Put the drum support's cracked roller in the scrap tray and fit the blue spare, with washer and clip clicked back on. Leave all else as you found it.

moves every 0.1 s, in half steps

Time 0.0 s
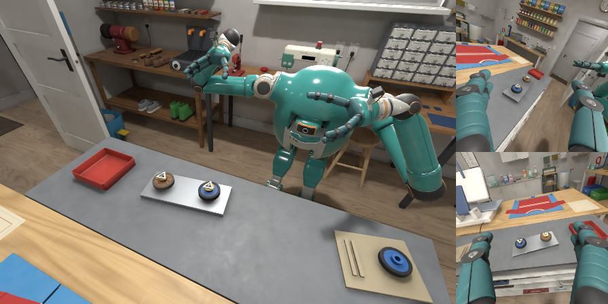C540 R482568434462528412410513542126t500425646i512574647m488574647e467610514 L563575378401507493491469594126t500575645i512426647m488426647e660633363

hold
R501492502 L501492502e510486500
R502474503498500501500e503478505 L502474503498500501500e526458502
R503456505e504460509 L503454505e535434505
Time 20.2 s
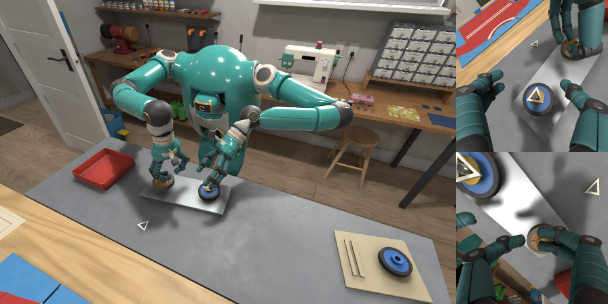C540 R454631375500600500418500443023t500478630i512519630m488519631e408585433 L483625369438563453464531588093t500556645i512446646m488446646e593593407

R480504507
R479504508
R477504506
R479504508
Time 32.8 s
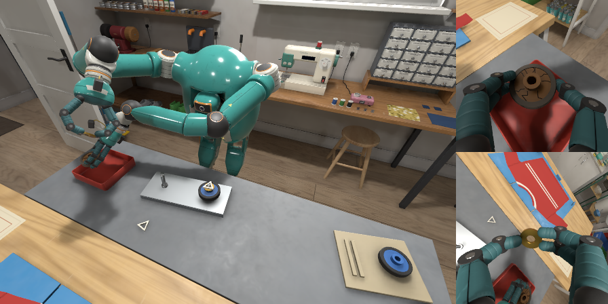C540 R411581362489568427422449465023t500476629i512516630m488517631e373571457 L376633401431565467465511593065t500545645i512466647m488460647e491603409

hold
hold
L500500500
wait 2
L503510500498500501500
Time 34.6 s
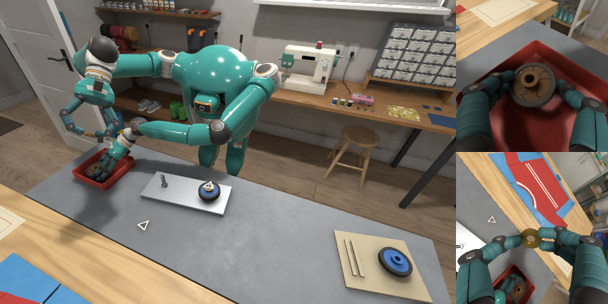C540 R411581362489568427422449464023t500476629i512516630m488517631e373571457 L377648401429561465464512593070t500547646i512464647m488457647e493613411

L500494500t500509500i500483500m500492500
L500482500i500485500
L500470500t500502500i500490500
L504452499
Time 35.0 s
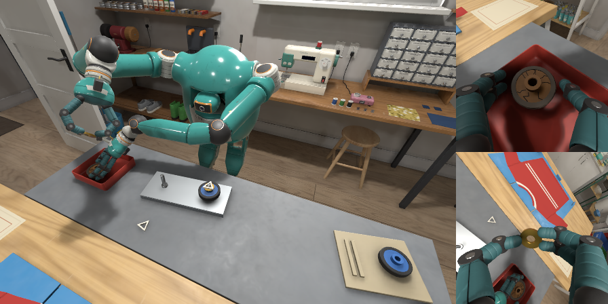C540 R411581362489568427422449465023t500476629i512516630m488517631e373571457 L377645401429561465464512593088t500554646i512449647m488449647e493611410

L509440496t500498500
Rt500508496m500494498 L523434491
L532438490500498500500
L523462491
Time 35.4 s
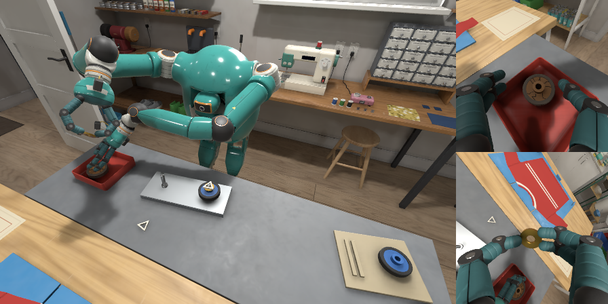C540 R411581362489568427422449465023t500476629i512516630m488517631e373571457 L381632400429561464464512592086t500552646i512449647m488449647e496605405

L508486497
hold
hold
L535488488500494500500e527508486
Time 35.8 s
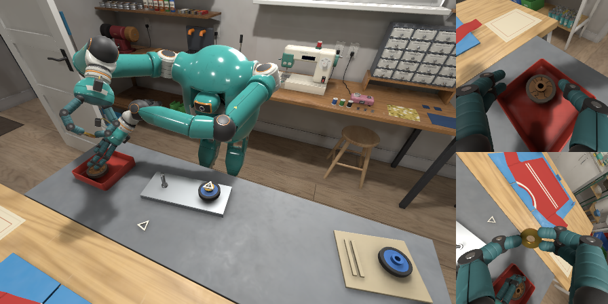C540 R410581362489568427422449465023t500476630i512516630m488517631e373571457 L382630399429561464464512592086t500552646i512449647m488449647e497604405

L572476477500488500500
L592480467500484500500
L596494467502484499500
L599500467502482499500
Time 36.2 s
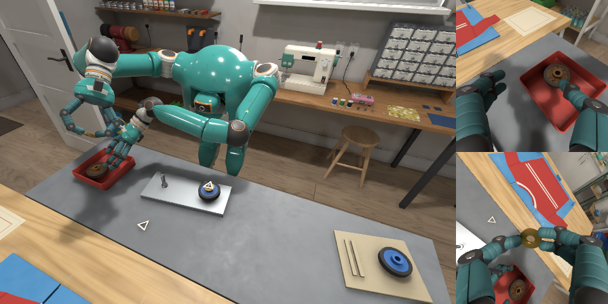C540 R411581362489568427422449464023t500476630i512516630m488517631e373571457 L400626393433561457454512588086t500552646i512449647m488449647e510606398

L601500466502480499500
L601502466502480499500
L601502466502480499500
L599500467502480499500
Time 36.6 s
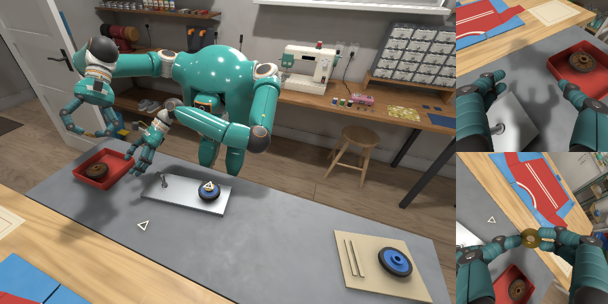C540 R411581362489568427422449464023t500476630i512516630m488517631e373571457 L422627385440561448442511581086t500552646i512449647m488449647e527608393

L600500464502478499500
L600500464502480499500
L599500467502480499500
L599500467502480499500
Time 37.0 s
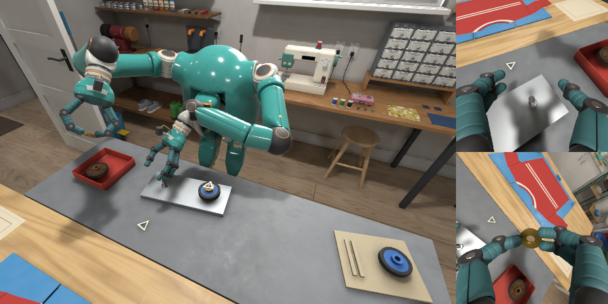C540 R411581362489568427422449464023t500476630i512516630m488517631e373571457 L444626378449562441430510571086t500552646i512449647m488449647e545608392

L599502467500480500500e579502508
L600500464500480500500e581500511
L600500464502480499500
L600500464502480499500
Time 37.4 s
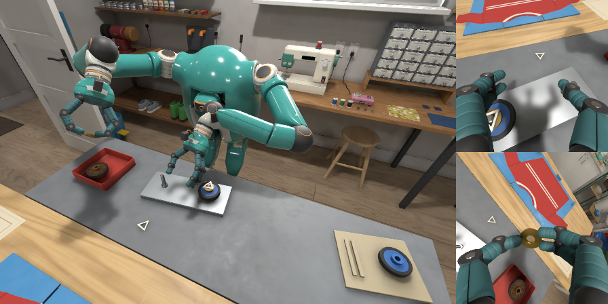C540 R411581362489568427422449464023t500476630i512516630m488517631e373571457 L466627370458562434420510560086t500552646i512449647m488449647e563607394

L601500466500480497500
L601500466502480499500
L600498464500480500500
L598500465500480500500
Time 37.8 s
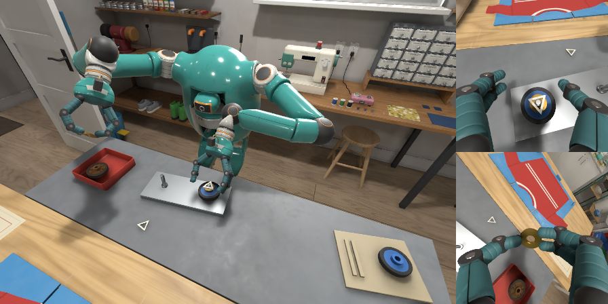C540 R411581362489568427422449464023t500476630i512516630m488517631e373571457 L488626362468563429413510548086t500552646i512449647m488449647e580603400

L600500464502478499500
L600500464502480499500
L600500464500480500500
L601498466500480500500
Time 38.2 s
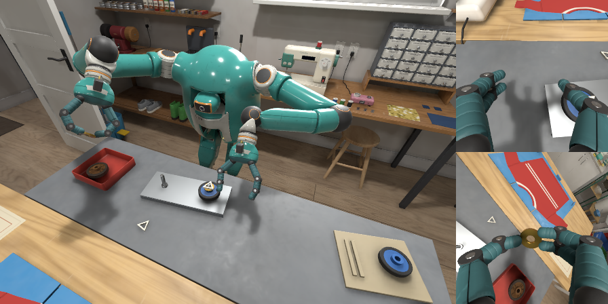C540 R411581362489568427422449464023t500476630i512516630m488517631e373571457 L510627354479563426406509534086t500552646i512449647m488449647e596596410

L601498466502480499500
L600498464502480499500
L600500464500480500500
L600500464500480500500
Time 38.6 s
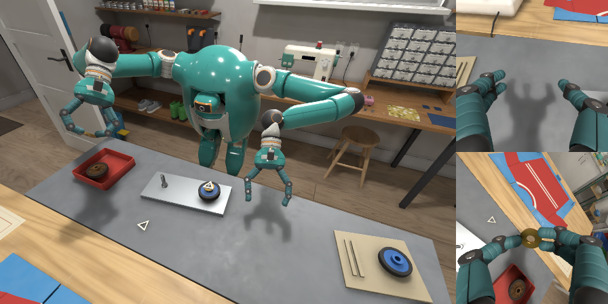C540 R411581362489568427422449464023t500476630i512516630m488517631e373571457 L532627347491564424402509520086t500552646i512449647m488449647e606585420

L600498464502480499500
L600498464502478499500
L600498464500480500500
L600500464500480500500
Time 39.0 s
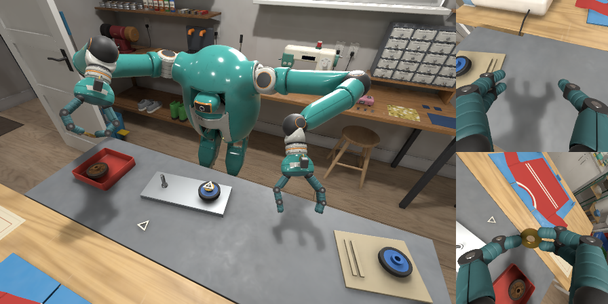C540 R411581362489568427422449464023t500476630i512516630m488517631e373571457 L553627339502565424401509505086t500552646i512449647m488449647e611574429

L600500464500480500500
L600498464500480500500
L600498464502480499500t500502500i500498500m500498500
L601500463502478499500
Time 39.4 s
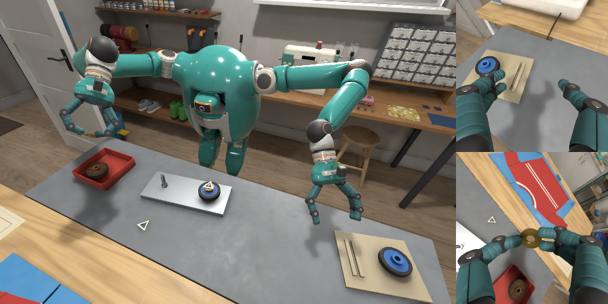C540 R411581362489568427422449465023t500476630i512516630m488517631e373571457 L575626331513565426401509490087t500553646i512449647m488449647e611567432

L600504464500478500500
L598508465499478498500
L594514466500476497500
L581522470502476499500
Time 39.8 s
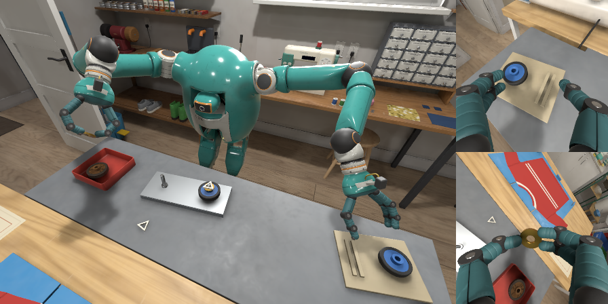C540 R411581362489568427422449465023t500476630i512516630m488517631e373571457 L597629324526566429404510474090t500554646i512447647m488447647e611570431

L568522475500480500500
L551518482500484500500e496524483
L532512490500490500500
L514506495500494500500
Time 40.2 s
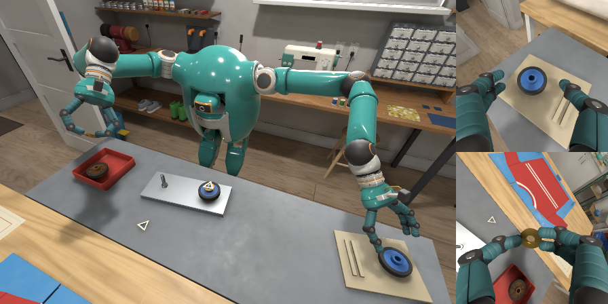C540 R411581362489568427422449464023t500476630i512516630m488517631e373571457 L608633320534567433408510463090t500554646i512447647m488447647e611576428

hold
hold
hold
hold
L502506496t500497500m500501500
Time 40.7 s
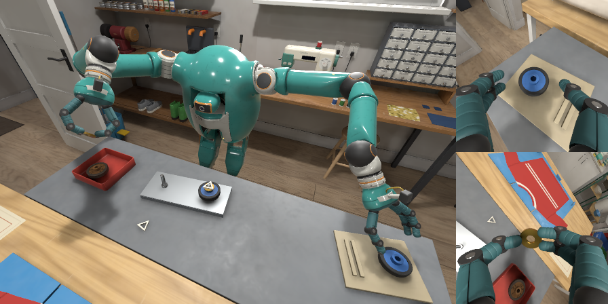C540 R411581362489568427422449465023t500476630i512516630m488517631e373571457 L609633320535567434408510462090t500554646i512447647m488447647e611576428

L504516492t500491500i500504500m500505500
L507528485t500497500i500500499m500501500
L511536480t500493500i500505500m500505500
L512542479t500503500i500501500m500500499
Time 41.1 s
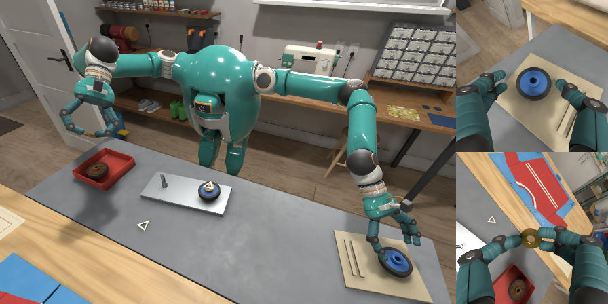C540 R411581362489568427422449465023t500476630i512516630m488517631e373571457 L610639316535567434408510462080t500547646i512450647m488451647e610581426

L512546479t500498500i500505500m500505500
L509538484499500498500t500504500i500499500m500499500
L505528489t500498500i500503500m500504500
Rt500507497i500495498m500494497 L503518493t500497500i500505500m500505500
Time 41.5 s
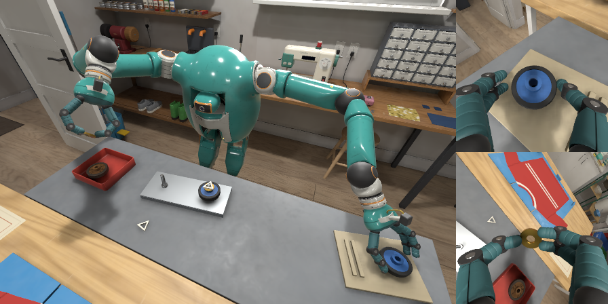C540 R411581362489568427422449465023t500476630i512516630m488517631e373571457 L612647313535566434408510462078t500548646i512452647m488453647e609589423

L500512497t500496500i500505500
L502504499t500497500i500505500m500505500
Lt500497500i500505500m500505500
Lt500502500i500505500m500505500
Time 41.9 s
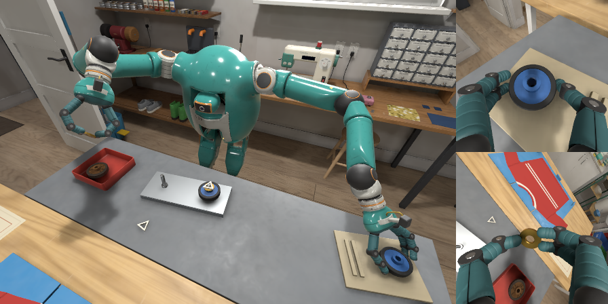C540 R411581362489568427422449465023t500476630i512515630m488516630e373571457 L612648313535566434408510462070t500546646i512459647m488458647e608590422

Li500505500m500499500
Li500505500m500499500
Li500505500
Li500505500
Lt500499500i500501500m500501500
Lt500492500i500504499m500505500
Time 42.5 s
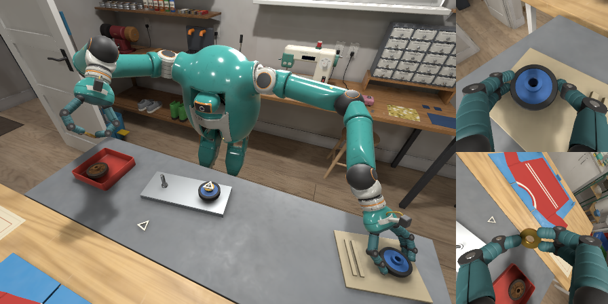C540 R411581362489568427422449465023t500476630i512515630m488516630e373571457 L612648313535566434408510462070t500548646i512464647m488458647e608590422

Lt500485499i500509498m500510499
Lt500482498i500513498m500513499
Lm500514498
Rt500508495i500497499m500496499 Lt500482498i500512498m500517498
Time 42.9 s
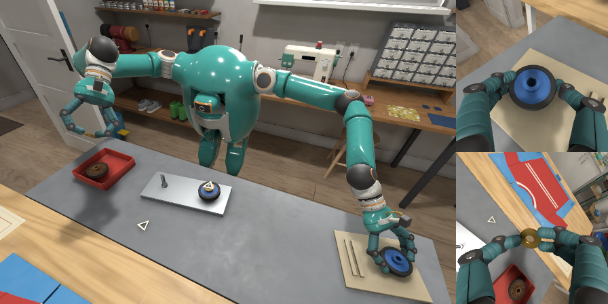C540 R411581362489568427422449465023t500476630i512515630m488516630e373571457 L612648313535566434408510462064t500544645i512467646m488459647e608590422

hold
hold
L498494501500502500500
L495484503500504500500
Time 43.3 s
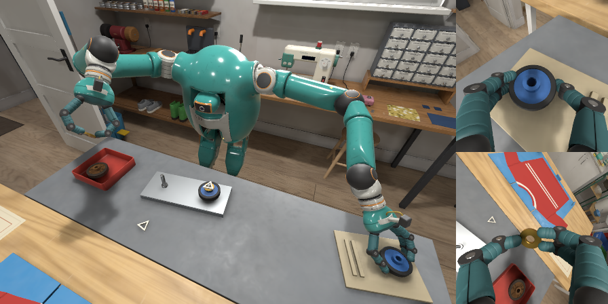C540 R411581362489568427422449464023t500476630i512515630m488516630e373571457 L612648313535566434408510462063t500544646i512467646m488459647e608589423

L483466507500508500500
L469452512500514500500
L455436519500524500500
L441432527500530500500
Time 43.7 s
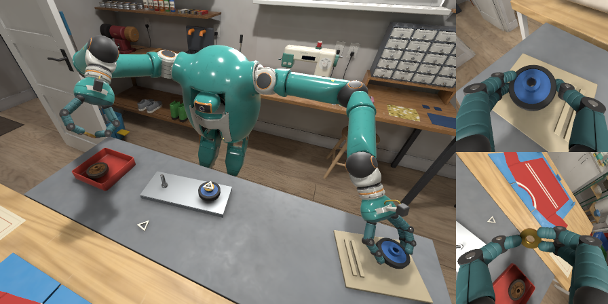C540 R411581362489568427422449465023t500476630i512515630m488516630e373571457 L606638315527566430404510472063t500544646i512467646m488459647e611581426

L429438531500534500500
L419452535501538502500
L410468536501538502500
L406484539500538500500
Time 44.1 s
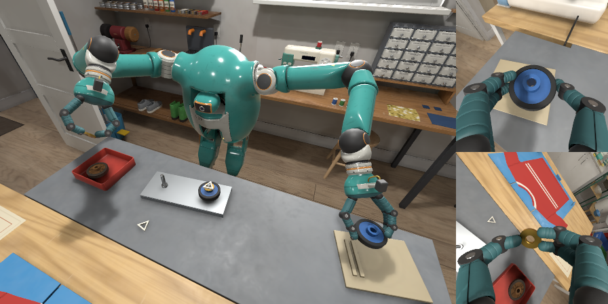C540 R411581362489568427422449465023t500476630i512515630m488516630e373571457 L589627323508566425401510498063t500544646i512467646m488459647e611567433

L402494542500538500500
L401498543500538500500
L399500541501538502500
L401502540501540502500
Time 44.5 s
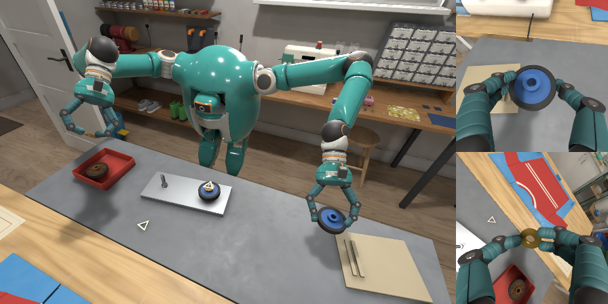C540 R411581362489568427422449465023t500476630i512515630m488516630e373571457 L567626332487566426404510526063t500544646i512467646m488459647e610561435

L399502541500540500500
L399500541500538500500
L401500540500538500500
L401500540500538500500
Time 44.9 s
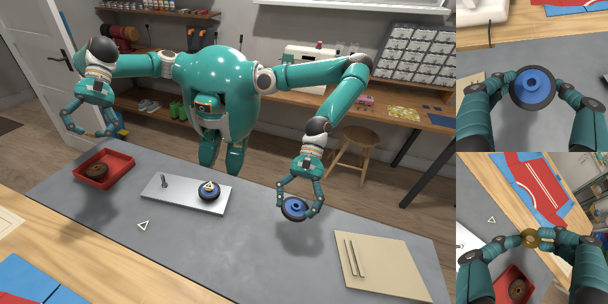C540 R411581362489568427422449465023t500476630i512515630m488516630e373571457 L545626341466566433416511553063t500544646i512467646m488459647e611564434

L401500540501538502500
L401500540501538502500
L401500540500538500500e493550466
L398500540500538500500e486552459
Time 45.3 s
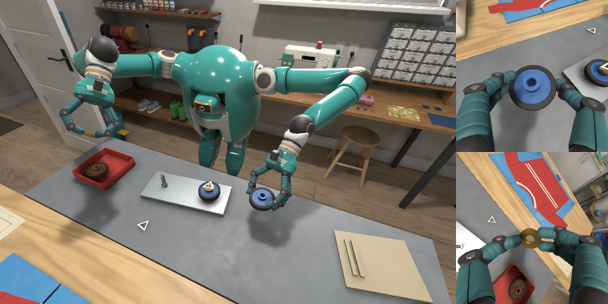C540 R411581362489568427422449465023t500476630i512515630m488516630e373571457 L523626350449566445434510574063t500544646i512467646m488459647e610574428

L398500540500538500500
L400504538500538500500
L400500538500538500500
L400500538501538502500
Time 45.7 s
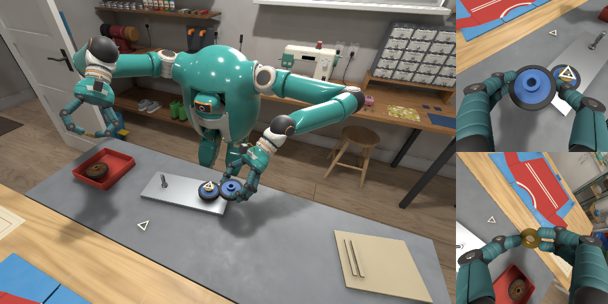C540 R411581362489568427422449465023t500476630i512515630m488516630e373571457 L500626359436566462458511590063t500544646i512467646m488459647e604587417

L400500538501538502500
L400500538500538500500
L411500533500532500500
L425500528500528500500
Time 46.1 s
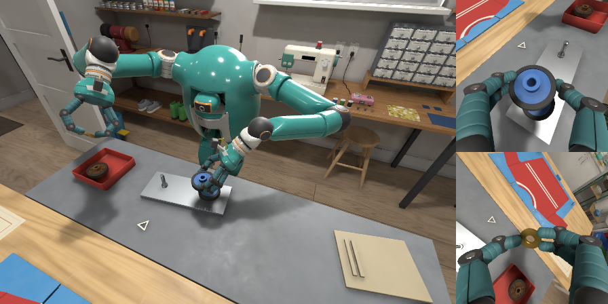C540 R411581362489568427422449465023t500476630i512515630m488516630e373571457 L479626367428566481484510598063t500544646i512467646m488459647e591597406

L446500521500520500500
L466500514501512502500
Rt500509495m500496500 L485500506501506502500
hold
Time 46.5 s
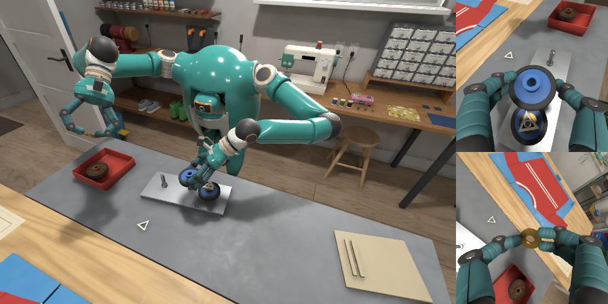C540 R411581362489568427422449465023t500476630i512515630m488517630e373571457 L471626371426566489495510599063t500544646i512467646m488459647e584601402

hold
hold
L500500500
hold
hold
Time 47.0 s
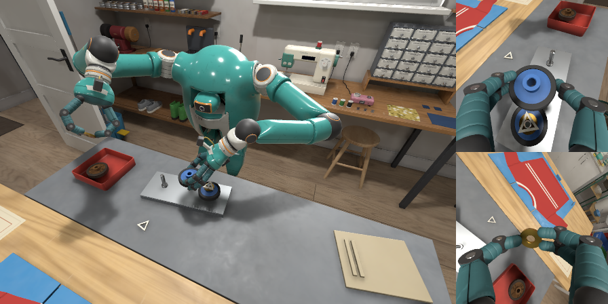C540 R411581362489568427422449465023t500476630i512516631m488517631e373571457 L471626371426566489495510599063t500544646i512467646m488459647e584601402

L491500504
L480500509498500501500
L464500515
L449500521498500504500
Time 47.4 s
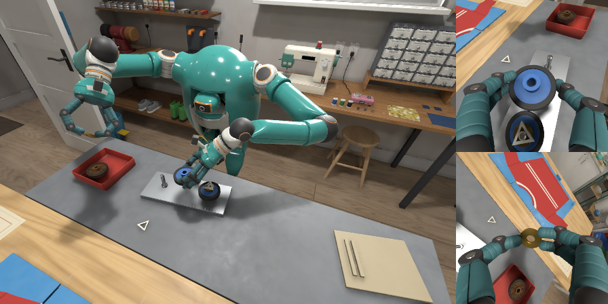C540 R411581362489568427422449465023t500476630i512516631m488517631e373571457 L465626373425565489494511599063t500544646i512467646m488459647e581602400

L435498526
L429500531498500504500
L432502528498500504500e445510480
Rt500508495m500494498 L441506524498500504500
